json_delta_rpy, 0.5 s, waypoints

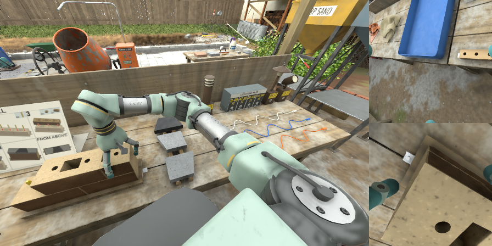R 465 15 949, 1 0 -100, 25 97 0, 122, tips 0 -50 147, 69 37 148, -69 37 148. L 372 572 1167, 67 47 -57, 37 -88 -29, 142, tips 0 82 146, 71 -41 147, -71 -41 147. Base. Head -33 41. Camera 89 -37 1375, 63 -41 -66, -55 -84 0

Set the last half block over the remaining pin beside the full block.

{"right": {"position": {"x": -0.2, "y": 0.0, "z": 11.2}, "grip": 0.88, "thumb": {"thumb_x": 0.0, "thumb_y": 2.2, "thumb_z": -0.9}, "index": {"index_x": 1.9, "index_y": 3.1, "index_z": -0.8}, "middle": {"middle_x": -2.0, "middle_y": 3.3, "middle_z": -1.1}}, "left": {"position": {"x": -0.2, "y": -0.2, "z": 0.4}, "rotation": {"roll": -0.1, "pitch": 0.1, "yaw": 0.0}, "thumb": {"thumb_x": 0.0, "thumb_y": 0.8, "thumb_z": 0.0}, "index": {"index_x": -0.7, "index_y": 0.5, "index_z": 0.0}, "middle": {"middle_x": 0.0, "middle_y": 0.1, "middle_z": 0.1}}, "base": {"forward": 0.0, "left": 0.1, "turn_left": 0.0}, "head": {"pan": 0.1, "tilt": 0.0}}
